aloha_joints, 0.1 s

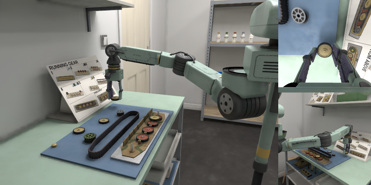R joints 54 101 -85 64 -82 99 -79, 817 -232 73, 0 0 -100, 100 1 0, 47. Torso joints 619. Base. Camera 302 706 417, 35 -89 -29, -93 -37 -1
[0.948, 1.761, -1.486, 1.124, -1.438, 1.725, -1.386, 0.39, 0.619, 0.000, 0.000, 0.000]

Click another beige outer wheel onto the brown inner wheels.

[1.036, 1.779, -1.449, 1.326, -1.396, 1.738, -1.265, 0.32, 0.619, 0.000, 0.000, 0.000]
